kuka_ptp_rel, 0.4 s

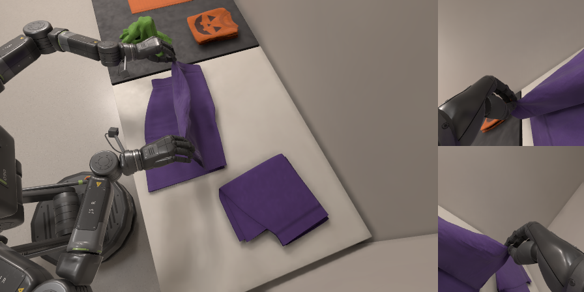R joints 111 47 -98 116 16 -68 90, 641 -168 994, 68 -1 -73, 73 -1 68, 0, tips 14 51 120, 24 56 126, 3 58 126, -12 49 122, -28 51 110. L joints 82 52 -71 100 12 -48 70, 704 252 927, 65 -1 -76, -76 1 -65, 0, tips 16 -46 122, 22 -57 126, 5 -53 125, -13 -49 122, -28 -50 110. Torso joints 171. Base. Camera 613 -487 1682, 16 39 -91, 94 -35 2

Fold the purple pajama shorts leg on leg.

R: PTP_REL {A1 -5.00, A2 2.78, A3 -3.88, A4 9.89, A5 -10.89, A6 -7.04, A7 6.72}
L: PTP_REL {A1 -5.82, A2 2.70, A3 1.02, A4 5.58, A5 -8.40, A6 -0.89, A7 6.12}
